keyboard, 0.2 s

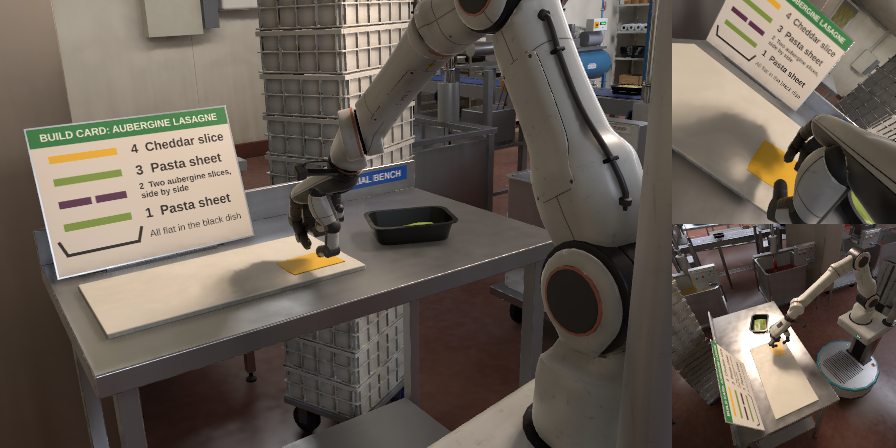R -62 448 1211, -2 100 2, -54 -3 84, 18, tips 24 39 155, 24 94 157, 9 62 105, -14 57 93, -31 55 85. Camera 1387, -1 31 95, 100 5 0

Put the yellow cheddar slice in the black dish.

> f16 w1 x1
